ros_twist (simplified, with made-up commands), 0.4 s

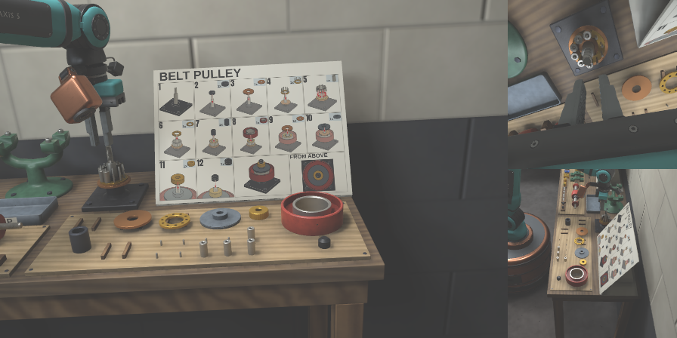R 674 226 141, 0 0 -100, 56 -83 0, 19. Camera 195 -633 418, 69 63 -36, 66 -75 -5

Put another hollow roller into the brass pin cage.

twist: {linear: {x: -0.020, y: -0.212, z: -0.011}, angular: {x: 0.00, y: 0.00, z: 0.23}}
gripper: {position: 0.027}
